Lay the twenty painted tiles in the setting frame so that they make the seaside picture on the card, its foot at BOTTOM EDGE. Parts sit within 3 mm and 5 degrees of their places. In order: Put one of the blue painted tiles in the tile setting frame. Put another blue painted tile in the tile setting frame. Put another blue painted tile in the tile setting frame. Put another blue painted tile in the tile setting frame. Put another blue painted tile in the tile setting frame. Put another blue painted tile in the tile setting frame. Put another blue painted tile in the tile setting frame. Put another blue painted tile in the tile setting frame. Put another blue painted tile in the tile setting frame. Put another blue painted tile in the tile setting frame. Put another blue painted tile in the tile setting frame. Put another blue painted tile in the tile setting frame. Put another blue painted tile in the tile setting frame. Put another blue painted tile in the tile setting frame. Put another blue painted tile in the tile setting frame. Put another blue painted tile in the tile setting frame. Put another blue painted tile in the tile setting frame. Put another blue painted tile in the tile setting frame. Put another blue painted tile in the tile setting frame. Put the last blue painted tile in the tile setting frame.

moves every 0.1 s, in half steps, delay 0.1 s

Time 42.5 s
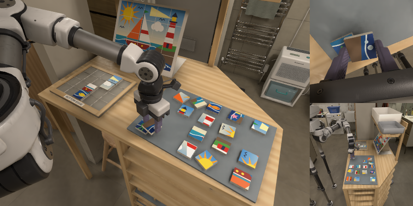C544 R489623356500600500558500418047e402542367

R399496563500572500500
R401496563500572500500
R399500563502572501500
R398500565502574501500
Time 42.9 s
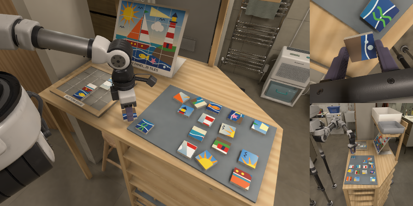C544 R468622369500600500512500401047e382543353

R399504563502574501500
R401504563500572500500
R411508556500564500500
R424510548502556501500
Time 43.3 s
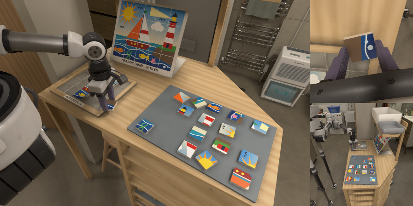C544 R448623381500600500465500406047e370545341

R448514534502540501500
R466514521502526501500
R484510510
R495504503499504502500
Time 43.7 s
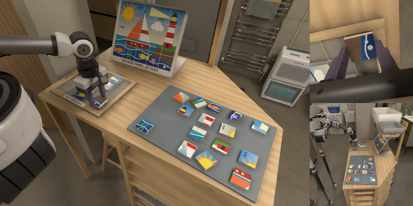C544 R440626386500600501447501415047e367547337

hold
hold
hold
R499506502
R499514504500502500500
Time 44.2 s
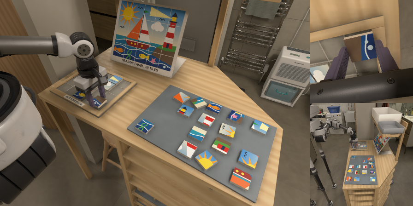C544 R440626386499600500446500416047e368546338

R499520504
R499518502
R500512500
R500506500500500500510
